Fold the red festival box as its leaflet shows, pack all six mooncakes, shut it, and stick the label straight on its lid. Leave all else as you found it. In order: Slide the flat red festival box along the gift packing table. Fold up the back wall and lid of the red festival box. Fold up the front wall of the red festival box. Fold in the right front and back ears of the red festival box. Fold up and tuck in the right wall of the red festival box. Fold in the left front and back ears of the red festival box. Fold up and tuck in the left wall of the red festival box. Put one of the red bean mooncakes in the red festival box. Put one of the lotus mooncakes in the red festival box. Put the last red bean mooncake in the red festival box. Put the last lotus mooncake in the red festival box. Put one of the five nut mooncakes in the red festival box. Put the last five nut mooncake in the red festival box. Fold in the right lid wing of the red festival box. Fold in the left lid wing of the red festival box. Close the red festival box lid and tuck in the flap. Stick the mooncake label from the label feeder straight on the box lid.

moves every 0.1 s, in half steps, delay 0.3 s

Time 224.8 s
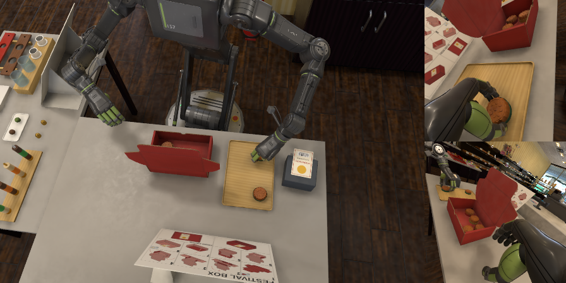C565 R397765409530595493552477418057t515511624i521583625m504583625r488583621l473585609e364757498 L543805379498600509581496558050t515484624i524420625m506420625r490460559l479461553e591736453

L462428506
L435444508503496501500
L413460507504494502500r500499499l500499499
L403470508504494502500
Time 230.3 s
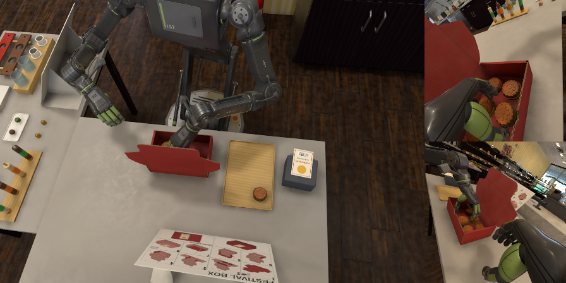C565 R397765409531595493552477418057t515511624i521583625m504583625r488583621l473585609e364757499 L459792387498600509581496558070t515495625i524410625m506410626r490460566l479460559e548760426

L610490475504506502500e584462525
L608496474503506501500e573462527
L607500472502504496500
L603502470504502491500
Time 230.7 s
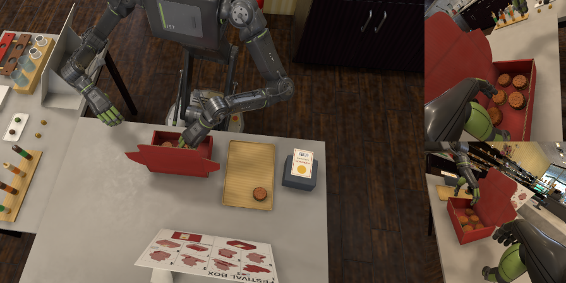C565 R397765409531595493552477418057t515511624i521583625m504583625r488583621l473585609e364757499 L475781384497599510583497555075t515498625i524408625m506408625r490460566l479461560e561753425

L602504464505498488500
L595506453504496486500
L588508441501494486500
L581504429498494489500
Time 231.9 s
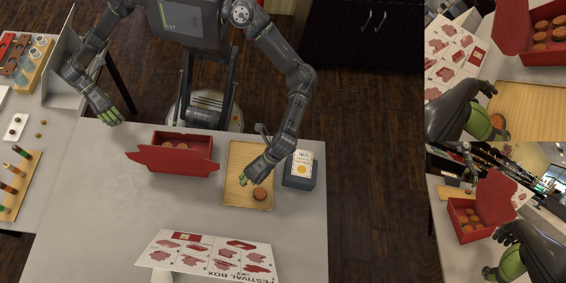C565 R397765409531595493552477418057t515511624i521583625m504583625r488583621l473585609e364757498 L531783345506600508581491557075t515498625i524408625m506408625r490460566l479461560e574738423

hold
L499498503
hold
L499502503
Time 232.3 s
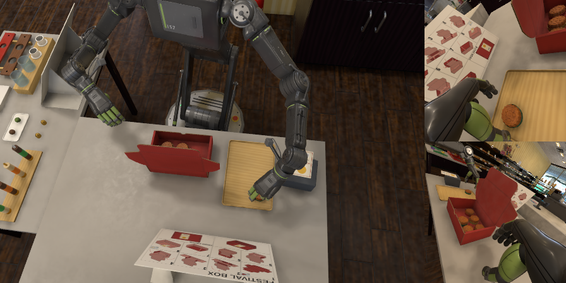C565 R397765409530595493552477418057t515511624i521583625m504583625r488583621l473585609e364757499 L537789335503600504581495558075t515498625i524408625m506408625r490460566l479461560e569739418

L499520503
L499540505499500498500
L499550505
L499550505
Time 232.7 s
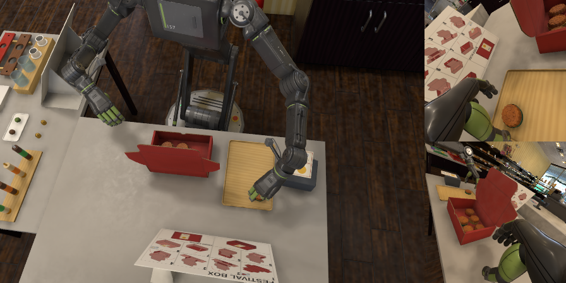C565 R397765409530595493552477418057t515511624i521583625m504583625r488583621l473585609e364757499 L537790335504600503581495558075t515498625i524408625m506408625r490460566l479461560e569739419

L499542503
L499534503
L499518503
hold
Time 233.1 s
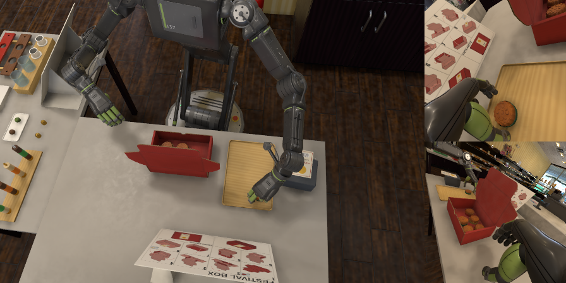C565 R397765409530595493552477418057t515511624i521583625m504583625r488583621l473585609e364757498 L537800336504600503581495558075t515498625i524408625m506408625r490460566l479461560e566742419

hold
hold
Lt501496500i500502500m500502500r500500499l500499499
Lt500497500i500503500m500503500r499500500l500499500
Lt500495500r500500499l500500499
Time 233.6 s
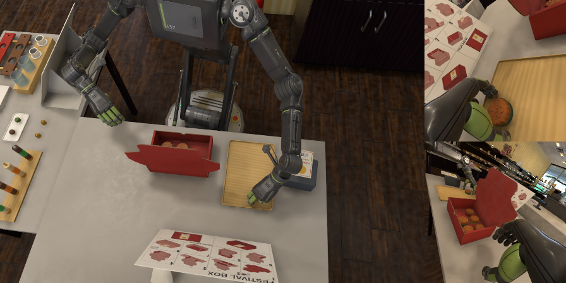C565 R397765409531595493552477418057t515511624i521583625m504583625r488583621l473585609e364757498 L537805336504600503581495558072t515496625i524409625m506409625r490460566l479461559e565744419

L499498503i500504500m500504500r500500501l500500501
Lt500496500i500502500m500502500r501500500l501500500
Lt500499500i500502500m500503500r500500501
Lt500495500i500503500m500503500r500500499
Lt500497500i500504500m500504500r499500500
Lt500496500i500502500m500502500
Lt500501500
Lt500495500i500503500m500503500r500500499
Lt500497500i500504500m500504500r501500500
Lt500496500i500502500m500502500
Lt501491499i499504500m500504499r500500498l500500498
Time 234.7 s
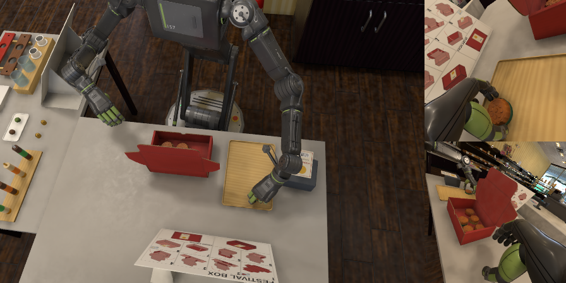C565 R397765409531595493552477418057t515511624i521583625m504583625r488583621l473585609e364757498 L537805336504600503581495558058t515489625i524416625m506416626r490460566l479461559e565744419

Lt501486498i499507499m500507498r500500497
Ll500500497
Lt500486498i500509499m500508499r500500497
Lr500500497l501499498
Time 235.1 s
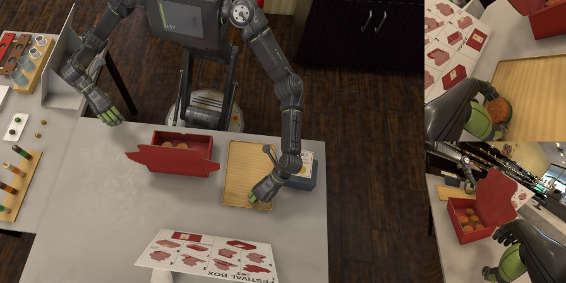C565 R397765409531595493552477418057t515511624i521583625m504583625r488583621l473585609e364757498 L537805336504600503581495558052t515486625i524419625m506419625r490460565l479461559e565744419

Ll501499498
Lr500500497l500499498
hold
Lr500499497l500500498
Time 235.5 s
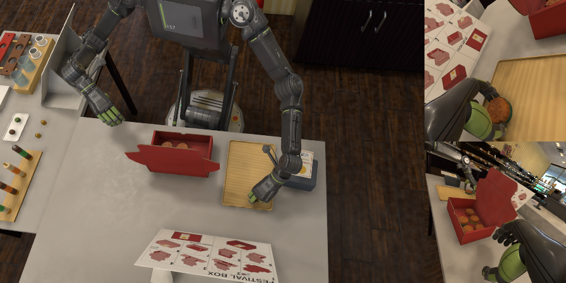C565 R397765409531595493552477418057t515511624i521583625m504583625r488583621l473585609e364757498 L537805336504600503581495558050t515485624i524420625m506420625r490460561l479460556e565744419

hold
Lt501486498l500499498
Lr499499499
L499494503
hold
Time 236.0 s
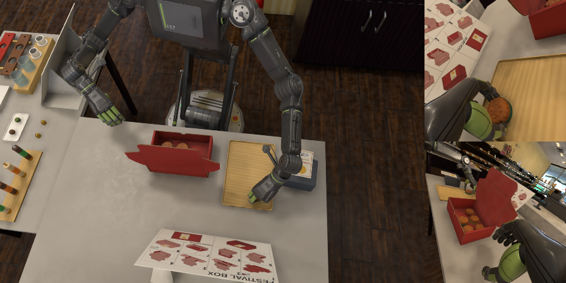C565 R397765409531595493552477418057t515511624i521583625m504583625r488583621l473585609e364757498 L537805336504600503581495558049t515485624i524420625m506420625r491459557l479459552e565744419

Lr500499499l500500499
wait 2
L499468503
L497438506
L484424521500498500500
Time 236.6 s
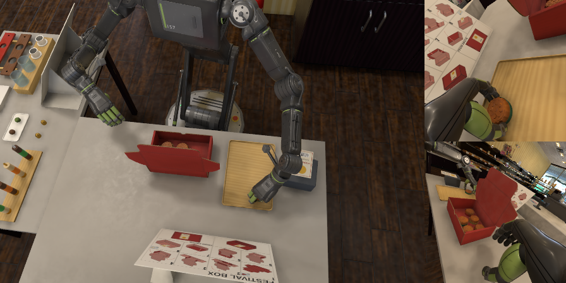C565 R397765409531595493552477418057t515511624i521583625m504583625r488583621l473585609e364757498 L537805336504600503581495558049t515485624i524420625m506420625r490458556l478458551e565744419

L466432541501496502500
L449452563499496503500
L435470580499496503500
L429480585503494505500
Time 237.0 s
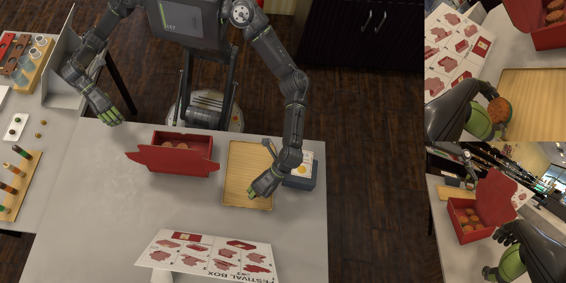C565 R397765409531595493552477418057t515511624i521583625m504583625r488583621l473585609e364757498 L535793339504600503581495559049t515485624i524420625m506420625r490458556l478458551e569741421

L431480584506494506500
L434478585510496506500
L435476582513498506500
L426478576512500505500
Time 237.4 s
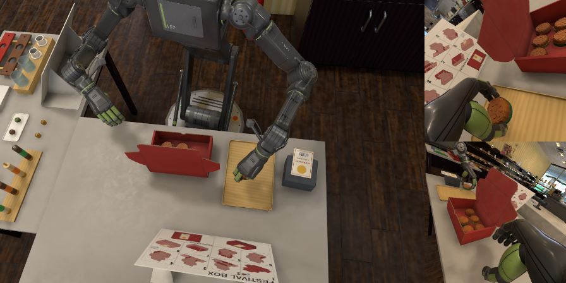C565 R397765409531595493552477418057t515511624i521583625m504583625r488583621l473585609e364757498 L521786355502600503578497562049t515485624i524420625m506420625r490458556l478458551e578741430

L416480566507502500500
L407484555501504497500
L402486546495506496500t502485498i498508499r500499500
L398488544493506495500
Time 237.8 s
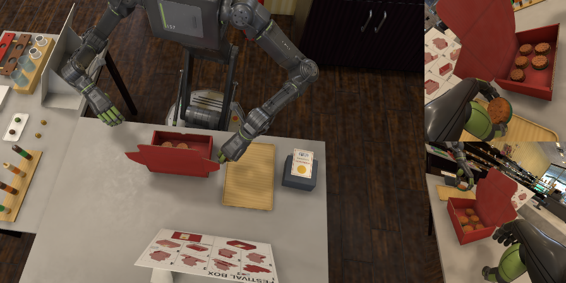C565 R397765409531595493552477418057t515511624i521583625m504583625r488583621l473585609e364757498 L506782371498599510577495563049t515485624i524420625m506420625r490458556l478458551e579742433

L402492539493506495500
L423508531493506495500
L448524521
L475520512497502499500
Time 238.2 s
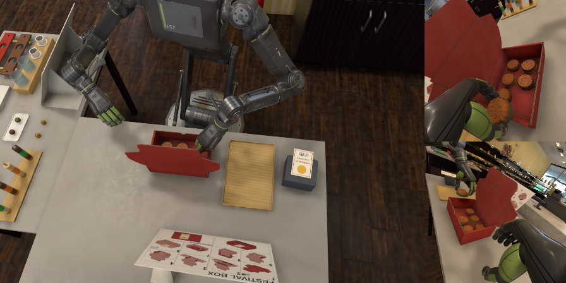C565 R397765409531595493552477418057t515511624i521583625m504583625r488583621l473585609e364757498 L484779381502600507579494560050t516485624i523420625m506420625r490457556l478458551e569749428

hold
hold
hold
hold
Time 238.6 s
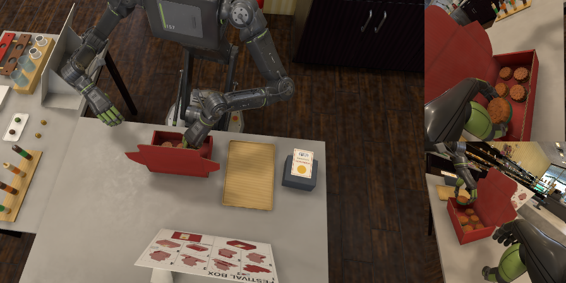C565 R397765409531595493552477418057t515511624i521583625m504583625r488583621l473585609e364757498 L475783384505600504581494559050t516485624i523420625m506420625r490457556l478458551e559754425

hold
hold
L503500501t500485498
hold
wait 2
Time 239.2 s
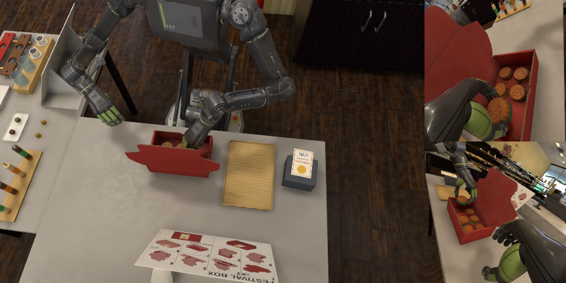C565 R397765409531595493552477418057t515511624i521583625m504583625r488583621l473585609e364757498 L475783384504600504581494558050t516485624i523420625m506420625r490457556l478458551e559754426

L501528502
L501560502
L502576503
L501572502498500501500
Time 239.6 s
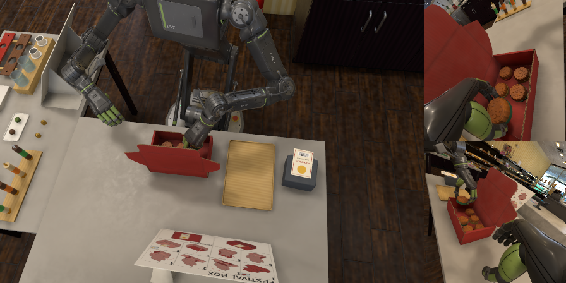C565 R397765409531595493552477418057t515511624i521583625m504583625r488583621l473585609e364757498 L475784384504600503581495558050t515485624i523420625m506420625r490457556l478458551e559754426

L501558502
L501546502t500489499i500506500m500505499
L501524502t500496500i500502500m500502500
Lt500501500i500499500m500499500
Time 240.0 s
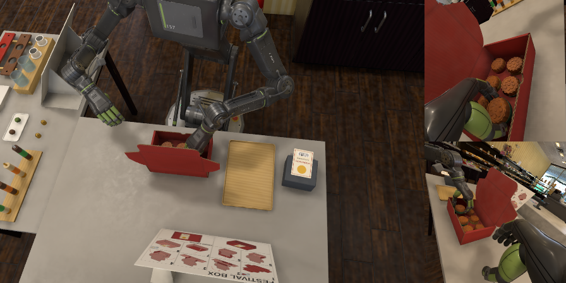C565 R397765409531595493552477418057t515511624i521583625m504583625r488583621l473585609e364757498 L475800385504600504581494558050t515485624i523420625m506420625r490457556l478458551e560758431

Lt500501500i500498500m500498500
Lm500499500
Lt500502500i500498500m500498500
Lm500498500
Li499500500
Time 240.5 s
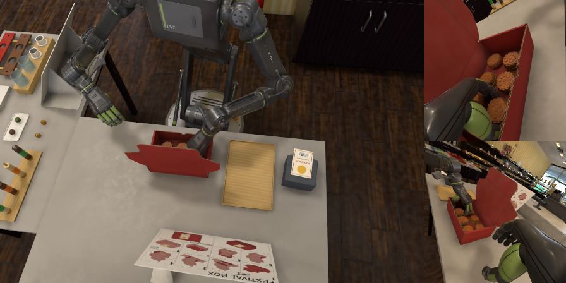C565 R397765409531595493552477418057t515511624i521583625m504583625r488583621l473585609e364757498 L475804385504600503581495558055t515488625i524418625m506418625r490457556l478458551e559760433

Lt500503500i500498500m500498500r500500503l500501501
Lr500502506l501502505
Lr500501504l500501504
Lr500502505l501501506
Lr500501504
Lr500502503l501501504
Lr500500502l500500502
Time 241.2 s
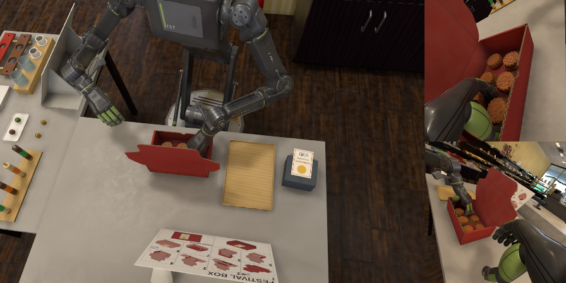C565 R397765409531595493552477418057t515511624i521583625m504583625r488583621l473585609e364757498 L475804385504600503581495558060t515491625i524416625m506416625r490458561l478460554e559760433

Lr500500502
hold
R502498499500502500500 L501494502
R503500489502510499500 L501472502
R507500477503518498500 L500448504498498501500
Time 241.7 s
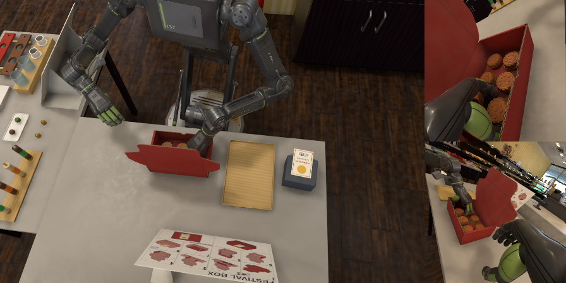C565 R397765409531595493552477418057t515511624i521583625m504583625r488583621l473585609e364757498 L475804385504600503581495558060t515491625i524415625m506416625r490460566l479461560e559760433

R509502472505522497500 L500440507498492504500
R508502470506522499500 L497444511498484504500i500501500m500501500
R508502470506522499500 L494452517494472506500t500495500i500503500m500503500r500500499l500500499
R507502473505524497500 L490460522492462507500t500497500r499500500l501500500
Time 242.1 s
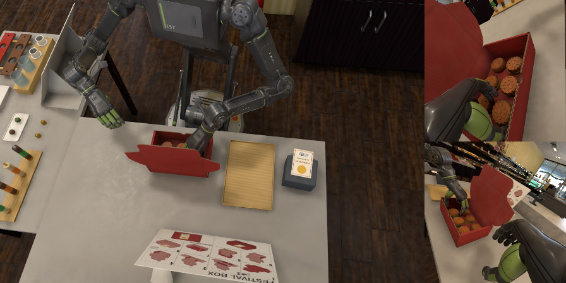C565 R398766405531595492544478413057t515511624i521583625m504583625r488583621l473585609e365758497 L475797385503600502580496559060t515491625i524415625m506416625r490460566l479461560e560758432

R507500473505524497500 L489468525494458506500t501491499i500505500m500505499r500500499l500500499
R507500473505522497500 L489474525499458503500t500497500m501504500r500500501l500500501
R509502472505522497500 L487484526508460498500t500490499i500506500m500506499r500500499l500500499
R508504470506524499500 L487494526515462494500t501481497i499511499m500510498r500500497l501500497
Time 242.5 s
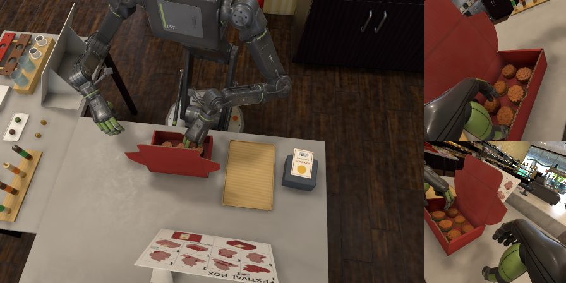C565 R399767399532595491528482406057t515511624i521583625m504583625r488583621l473585609e368760492 L473788388499600498565502576054t515488625i524418625m506418625r490460566l479461559e558761434

R508502470506524499500 L487502526522462490500t500498500i500502500m500501500r500501500l501500500
R509502472505522497500 L489508525522466490500t501491498i500506499m500506499r500500499l500500499
R507502473505522497500 L490526518506476494500t499506501i500501500m500501501r500500502l500500502
R507502473506522499500 L493546511491486501500t500495500i500503500m500502500r500499500l500500501
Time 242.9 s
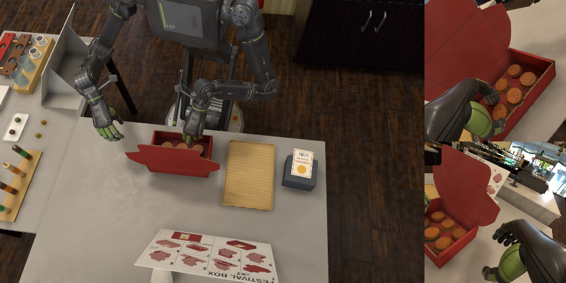C565 R401768392532594490511486402057t515511624i521583625m504583625r488583621l473585609e371761487 L471785394501600505539495592030t516473623i523428625m506428624r490460564l479461557e548767436

R511500471506522499500 L493556509481490504500t499503502i500502501m500502502r500500502
R511502471505522497500 L495550507480492505500t500494499i500503500m500503500r500500499
R509502472505524497500 L497532506488494503500t500500501i500503500m500503500r500500501
R508502470506524499500 L499510503t500493499i500504500m500503499r500500499
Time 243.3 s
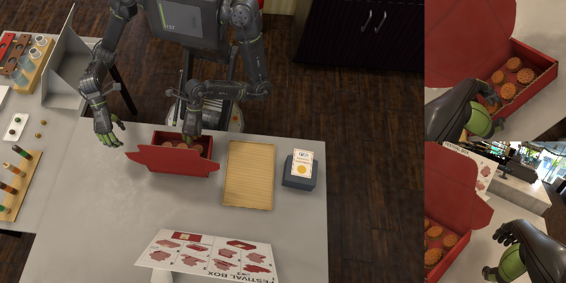C565 R402769385532594489494491401057t515511624i521583625m504583625r488583621l473585609e375762481 L469792397502600508523492597029t515473624i523430625m506429624r490460565l479461559e540771439

R508502470506522499500 L500498500498500501500t501483495i499508498m500508497r500499498l500500498
R508502470505522497500 L500498500t500497500i500504500m500504500r500500501l500500501
R511504468503518498500 Li501503501l500500501
R515506466503514501500 Lt499509502i501501501m500501502
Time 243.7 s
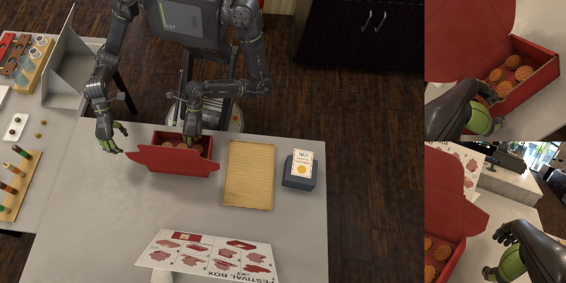C565 R404770379532594488477496403057t515511624i521583625m504583625r488583621l473585609e381763475 L468798398500600500520500598020t515469624i523434625m506433624r490460565l479461559e542772445

R516508465503512501500 Li500503500m500503501
R515506466502510499500 Li500505500m500504501
R510504478 Lm500505500
R504500495500502500500 Lt501492499i499503499m500503499r500500499l500500499
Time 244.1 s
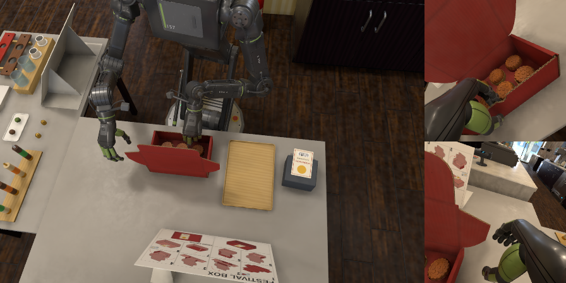C565 R406771371531594487465499406057t515511624i521583625m504583625r488583621l473585609e386762468 L468798397500600500520500598016t515469624i524439625m506437625r490460566l478461560e543772445

Lt502480495i498507497m500508496r500500497l501500498
Lt500496500i500500501m500501500r499500500l501500500
Lt500503502i501498501r500500501l500500501
R500498500 Lt501495498i500503498m500502499r500499500l500499500
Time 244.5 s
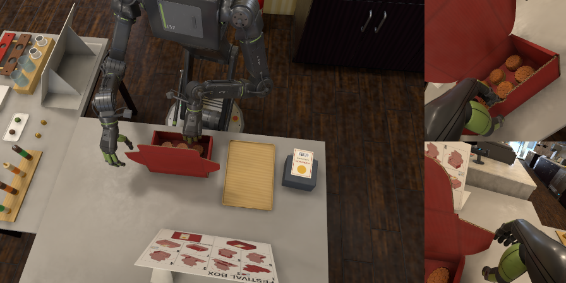C565 R408772367532594487461500408057t515511624i521583625m504583625r488583621l473585609e389761464 L468798397500600500520500598009t515467623i523444625m506443625r490460566l478461559e543772445

Lt503478491i498512495m499511495r500500497l500500497
R501496502 Lt502478491m499511495r500500497l501500497
Lt503471485i497515493m499513493r500500497l501500498
Lt504470484i497515493r500500497l501499498
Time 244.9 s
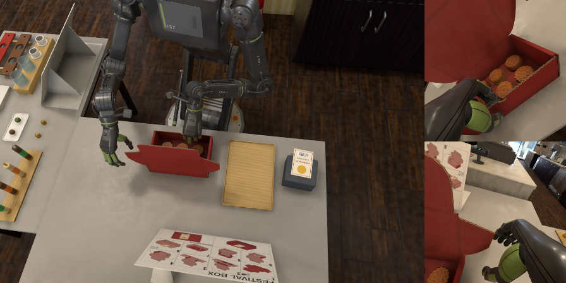C565 R408772367531594487461500408057t515511624i521583625m504583625r488583621l473585609e389761464 L468798397500600500520500598001t516461623i523446624m506446624r490459565l479460559e543772445

Li496516493m499514493l500500498
Lr500500497l500500498
Lt503470484m498513493l500500498
Lr500499497l500499498
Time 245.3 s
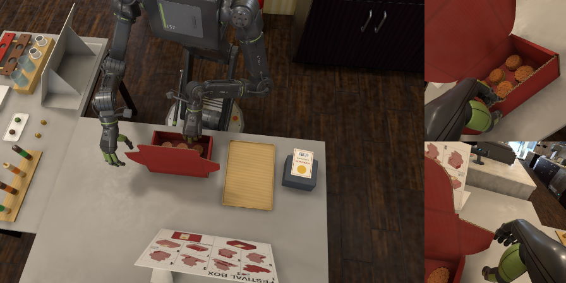C565 R408772367532594487462500408057t515511624i521583625m504583625r488583621l473585609e389761464 L468798397500600500520500598000t516460623i526447624m506448623r490460561l479460555e543772445

hold
hold
L499502503r500499498l500499498
L499506503
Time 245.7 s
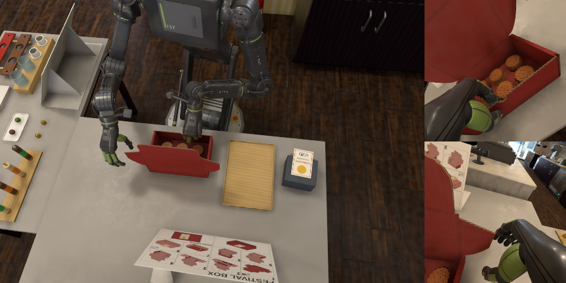C565 R408772367532594487462500408057t515511624i521583625m504583625r488583621l473585609e389761464 L468798397500600500520500598000t517460623i524448624m509448624r490459558l479460553e543772445

L501512502
L501518502r499498499
L501522502
L499524503
hold
